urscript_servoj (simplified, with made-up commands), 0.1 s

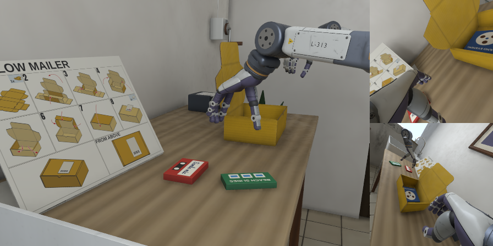R joints 54 69 -44 112 97 -52 -16, 536 -236 974, 20 24 -95, 61 73 31, 40, tips 15 19 124, 21 74 125, 4 74 125, -13 75 122, -28 77 109. L joints 70 61 -68 94 74 -59 11, 619 318 891, 0 0 -100, -94 35 0, 96, tips 15 11 123, 21 -105 125, 4 -105 126, -12 -106 121, -28 -104 102. Torso joints 611. Base. Camera 415 1091 1079, 40 -89 -24, -91 -41 0
right: servoj([0.9356, 1.2073, -0.7604, 1.9568, 1.6881, -0.9057, -0.2781])
right: rq_move(148)
right: set_thumb([0.015, 0.019, 0.124])
right: set_index([0.021, 0.074, 0.125])
right: set_middle([0.004, 0.074, 0.125])
right: set_ring([-0.013, 0.075, 0.122])
right: set_little([-0.028, 0.077, 0.109])
left: servoj([1.2290, 1.0693, -1.1817, 1.6408, 1.2996, -1.0313, 0.1994])
left: rq_move(0)
left: set_thumb([0.015, 0.011, 0.123])
left: set_index([0.021, -0.105, 0.125])
left: set_middle([0.004, -0.105, 0.126])
left: set_ring([-0.012, -0.106, 0.121])
left: set_little([-0.028, -0.104, 0.102])
set_torso([0.611])
set_base([0.000, 0.000, 0.0000])

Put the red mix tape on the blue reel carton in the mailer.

right: rq_move(149)
right: set_thumb([0.015, 0.018, 0.124])
left: servoj([1.2114, 1.0220, -1.1863, 1.4712, 1.1843, -1.0066, 0.3359])
left: set_thumb([0.015, 0.011, 0.124])
left: set_little([-0.028, -0.105, 0.102])
set_base([0.000, 0.000, 0.0001])
